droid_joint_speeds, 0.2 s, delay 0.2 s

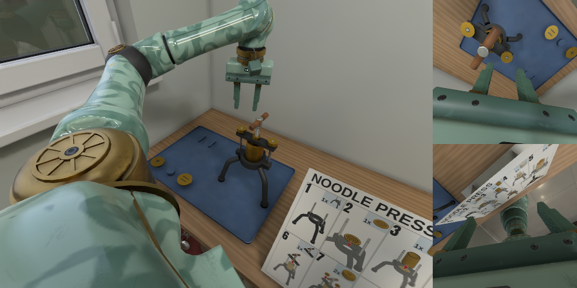R joints 121 8 -100 79 -98 109 -146, 456 2 1227, 0 0 -100, 0 -100 0, 110. L joints 97 78 -77 97 143 -134 -65, 410 472 1172, 1 -1 -100, -71 70 -1, 40. Torso joints 407. Base. Camera 85 74 1454, 38 66 -64, 87 -50 0

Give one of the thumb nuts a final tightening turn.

[0.00, 0.00, 0.00, -0.01, 0.00, 0.00, -0.01, 0.00, -0.35, 0.05, -0.02, 0.06, -0.43, 0.55, -0.34, 0.64, 0.000, 0.000, 0.000, 0.00]
